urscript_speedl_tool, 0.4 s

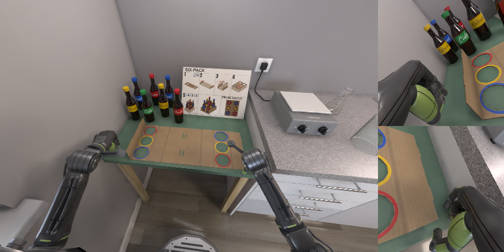R 280 616 325, -5 100 -4, 77 7 64, 27, tips 16 18 106, 16 76 108, 6 44 74, -10 40 66, -22 39 59. L -334 517 400, -6 92 40, 13 40 -91, 0, tips 21 -44 80, 17 -48 124, 6 -43 75, -10 -40 66, -22 -39 60. Base. Head 6 45. Camera 626, 0 71 71, 100 0 0

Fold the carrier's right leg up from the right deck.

speedl(in_tool([0.000, 0.000, 0.000, 0.00, 0.00, 0.00]), a=5) # right
rq_move(182) # right
set_thumb([0.000, 0.000, 0.000]) # right
set_index([0.000, 0.000, 0.000]) # right
set_middle([0.000, 0.000, 0.000]) # right
set_ring([0.000, 0.000, 0.000]) # right
set_little([0.000, 0.000, 0.000]) # right
speedl(in_tool([0.045, -0.001, -0.001, 0.02, 0.01, 0.02]), a=5) # left
rq_move(255) # left
set_thumb([0.000, 0.000, 0.000]) # left
set_index([0.000, 0.000, 0.000]) # left
set_middle([0.000, 0.000, 0.000]) # left
set_ring([0.000, 0.000, 0.000]) # left
set_little([0.000, 0.000, 0.000]) # left
set_base([0.000, 0.000, 0.000])
set_head([0.00, 0.00])
